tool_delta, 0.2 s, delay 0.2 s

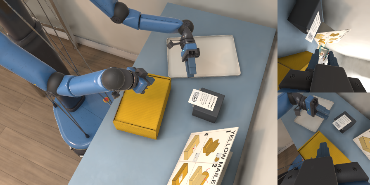R -36 856 512, 51 77 40, 61 1 -79, 0. L 143 965 607, 5 24 -97, 16 -96 -23, 29. Base. Camera 1123, -8 88 47, 100 10 0

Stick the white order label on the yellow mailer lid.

R476500529500500500500 L505463509500500500500 B500500500
